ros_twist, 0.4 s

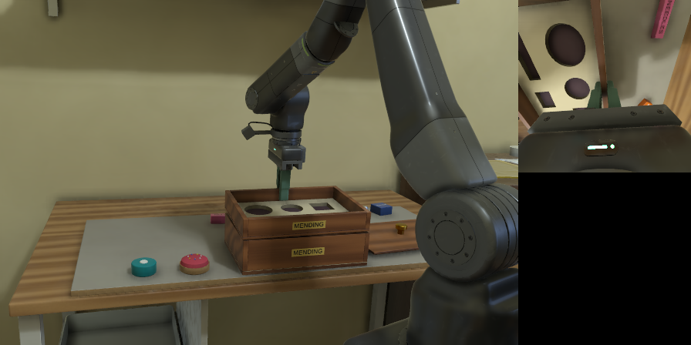R 584 -49 126, 5 -2 -100, 96 -29 5, 10. Base. Camera -307 580 421, 82 -52 -22, -53 -85 4

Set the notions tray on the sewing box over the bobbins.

twist: {linear: {x: -0.005, y: -0.002, z: -0.019}, angular: {x: 0.04, y: 0.07, z: 0.00}}
gripper: {position: 0.000}
cmd_vel: {linear: {x: 0.000, y: 0.000}, angular: {z: 0.000}}
